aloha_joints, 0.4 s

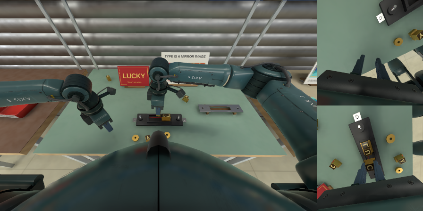R joints 82 16 -88 99 -97 90 -2, 405 1 89, -1 2 -100, -100 9 1, 21. L joints 93 62 -104 134 -97 81 -153, 324 217 85, 0 -1 -100, -70 -71 0, 32. Torso joints 363. Base. Head 0 51. Camera 106 0 486, 63 0 -77, 0 -100 0
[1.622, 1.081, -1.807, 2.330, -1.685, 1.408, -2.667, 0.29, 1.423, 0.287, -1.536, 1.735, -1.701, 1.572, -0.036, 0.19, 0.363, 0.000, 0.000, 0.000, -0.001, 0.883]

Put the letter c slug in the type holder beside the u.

[1.621, 1.080, -1.807, 2.329, -1.685, 1.409, -2.664, 0.29, 1.385, 0.265, -1.575, 1.718, -1.745, 1.532, -0.112, 0.00, 0.364, 0.000, 0.000, 0.000, -0.001, 0.883]
